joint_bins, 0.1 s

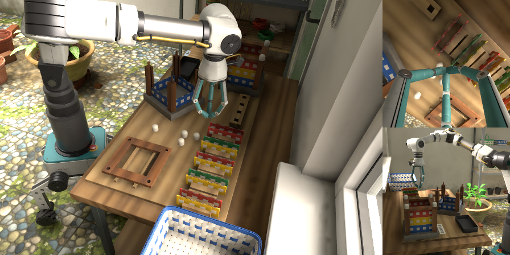R joints -16 118 15 85 -61 78 -69, 545 -476 914, 2 5 -100, -32 -94 -6, 0, tips 0 -6 200, 5 2 200, -5 2 200. Torso joints 215. Base. Camera 330 -1150 1481, 17 73 -67, 98 -19 5

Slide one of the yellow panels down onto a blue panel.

129 129 128 127 129 130 127 1 128 125 129 132 130 129 124 130 129 128 128 128 128
